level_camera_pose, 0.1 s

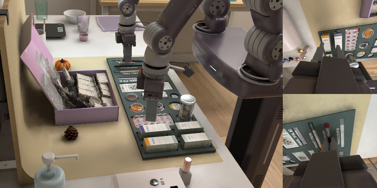R -2 627 1291, 8 100 1, -25 0 97, 9. L 76 547 796, 2 100 0, 8 0 100, 40. Base. Camera 674, 5 52 85, 100 -9 0
R499657573508600501475500597009 L519637449502600500508500600040 B500500500

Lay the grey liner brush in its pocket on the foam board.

R499658573509600502475501597007
